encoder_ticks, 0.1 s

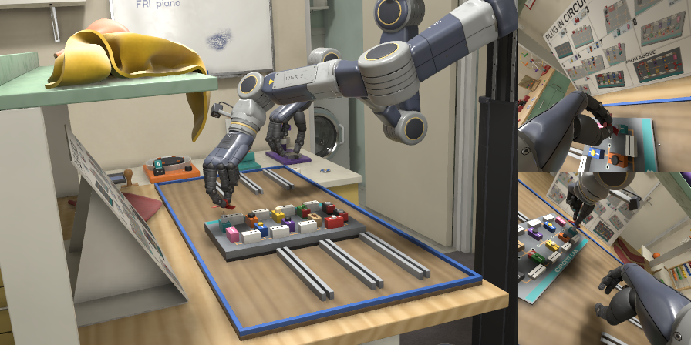R joints 60 1 -61 125 -1 -89 1, 409 -195 146, 0 -1 -100, 100 -1 0, 25, tips 15 27 124, 24 67 125, 6 67 126, -10 40 66, -21 39 59. L joints -9 68 -79 45 29 -79 90, 629 -16 100, 0 0 -100, -86 -52 0, 4, tips 15 -37 125, 23 -53 125, 6 -59 125, -10 -42 56, -22 -41 51. Torso joints 640. Base. Camera 882 1039 424, -29 -92 -24, -95 32 -6
2726,2054,1355,3475,2037,1037,2063,25,15,27,124,24,67,125,6,67,126,-10,40,66,-21,39,59,1951,2818,1147,2556,2382,1145,3076,4,15,-37,125,23,-53,125,6,-59,125,-10,-42,56,-22,-41,51,640,0,0,2048

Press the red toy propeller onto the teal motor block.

2726,2055,1355,3475,2038,1037,2063,25,15,27,124,24,67,125,6,67,125,-10,40,66,-21,39,59,1935,2821,1152,2537,2384,1144,3079,0,15,-45,121,23,-51,124,6,-51,122,-10,-43,56,-21,-41,51,640,0,0,2048
